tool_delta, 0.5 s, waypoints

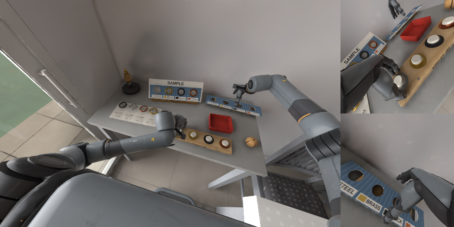R 434 518 546, 0 100 0, 35 0 94, 96, tips 17 -13 122, 29 106 123, 6 107 125, -18 107 121. L 50 561 334, 0 100 -1, -56 -1 -83, 56, tips 16 -10 124, 27 -82 125, 6 -82 125, -13 -41 59. Base. Camera 596, 0 78 63, 100 0 0

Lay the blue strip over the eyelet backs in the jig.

R502498510499500500500t500500500i500500500r500500500 L500500489500500500501t500500500i500498500m500499500r500500507 B500500500
